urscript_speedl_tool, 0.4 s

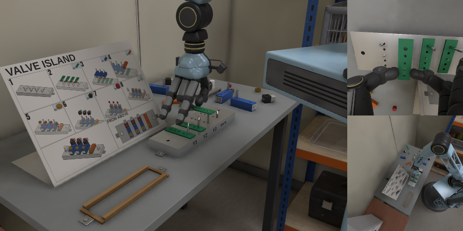R 62 388 982, 1 100 1, -61 1 -80, 20, tips 0 -24 158, 30 118 163, 0 19 160, -30 118 163. Base. Camera 460, 0 39 92, 100 1 0

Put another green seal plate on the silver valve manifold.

speedl(in_tool([-0.001, 0.000, 0.043, 0.00, 0.00, 0.00]), a=5)
rq_move(246)
set_thumb([0.000, 0.000, 0.000])
set_index([0.000, 0.000, 0.000])
set_middle([0.000, 0.000, 0.000])
set_ring([0.000, 0.000, 0.000])
set_base([0.000, 0.000, 0.000])
